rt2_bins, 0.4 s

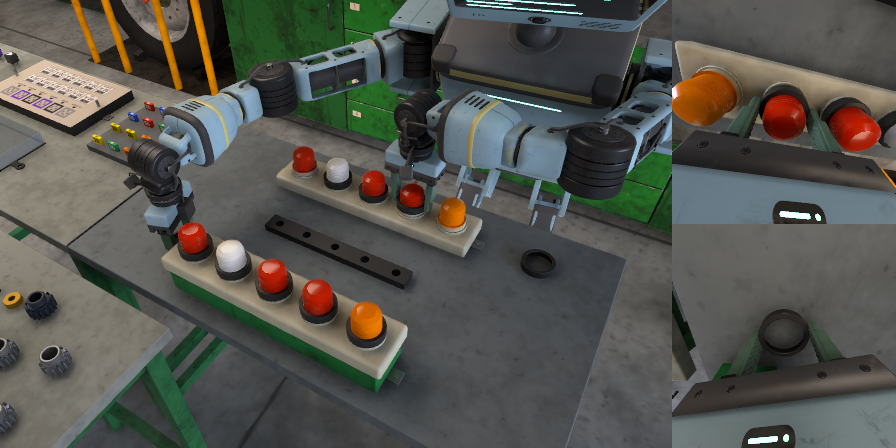R 622 -541 15, 0 0 -100, -97 -26 0, 63. L 347 -139 60, 1 0 -100, -7 -100 0, 63. Base. Camera 1153 146 816, -62 -36 -70, -47 88 -4

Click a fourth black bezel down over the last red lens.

0 128 128 128 128 128 128 121 128 128 115 127 129 128 132 128 128 128
